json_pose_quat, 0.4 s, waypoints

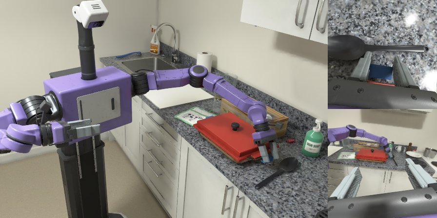R 397 -174 342, 18 98 -7, 95 -16 29, 94. L 664 519 65, 56 -10 -82, -19 -98 -1, 47. Base. Camera 1169 -542 823, -68 59 -45, 64 76 3
{"right": {"position": [0.397, -0.174, 0.342], "rotation": [0.355, -0.489, -0.544, -0.582], "gripper": 0.094}, "left": {"position": [0.664, 0.519, 0.065], "rotation": [0.026, 0.950, -0.090, 0.299], "gripper": 0.047}, "base": [0.000, 0.000, 0.000]}

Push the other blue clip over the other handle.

{"left": {"position": [0.661, 0.520, 0.065], "rotation": [0.028, 0.950, -0.089, 0.298], "gripper": 0.037}}
